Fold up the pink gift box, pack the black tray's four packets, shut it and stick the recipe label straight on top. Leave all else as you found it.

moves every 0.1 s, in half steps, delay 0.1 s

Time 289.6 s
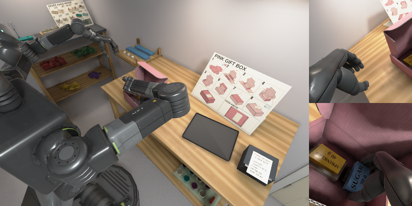C546 R486669415500600500578500563077t515502625i521594626m504594626r487594621l473593608e513591341 L429619470522597492414515451034t515478625i521428626m504429625r487428622l472426609e329598432

hold
R500500497t499508500i500498500m500497500r500498500 Lt500503500i500497500m500497500r500497500l500497500
Rt501500500i500500501m500500501r500500499
Rt500499500i500501500m500501500r500501500l500501500
Rt500499500i500501500m500501500r500502500l500502500
Rt500498500i500502500m500502500r500502500l500502499
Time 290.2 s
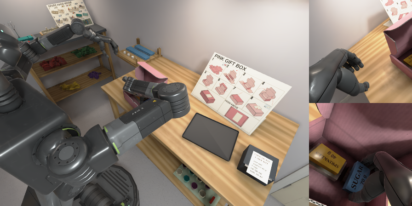C546 R486669415500600500578500563081t515500624i521595626m504595625r488595621l472594607e513592342 L429619470522597492414515451040t515481625i521426626m504426625r487425622l472424609e329598432

Rt500498500m500503500r500503500l500502499
Rt500497500i500503500m500504500r500504500l500504498
Rt500496500m500504500r500505500l499507497
Rt500496500r500503500l499507497
Rl499506497
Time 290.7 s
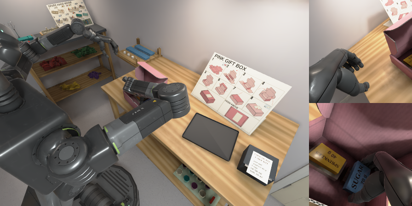C546 R486669415500600500578500563090t515495624i521600626m504600625r488601621l473597606e513592342 L429619470522597492414515451040t515481625i521426626m504426625r487425622l472424609e329598432

R500476497i500501499
R500436497
R498410496e501446490
R492412490e501446487
R473436470499492501500l499502499
